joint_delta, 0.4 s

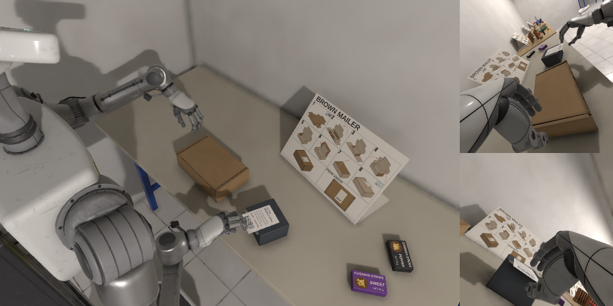R joints -13 22 -52 102 -88 -73 103, 423 -178 941, 71 -30 -64, 59 -25 77, 30, tips 15 28 134, 25 73 135, 6 74 135, -11 74 131. L joints 23 42 -18 105 78 -77 -41, 586 249 1005, 2 -9 -100, -27 96 -9, 39, tips 14 -23 134, 25 -78 135, 6 -78 136, -11 -79 132. Torso joints 902. Base. Camera 27 -559 1890, 47 49 -73, 70 -71 -1

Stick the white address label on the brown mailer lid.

R538498512427471499565501t500500500i500500500m500501500 L499500500501500500500501t500500500i500500500m500500500r500500500 B500500500
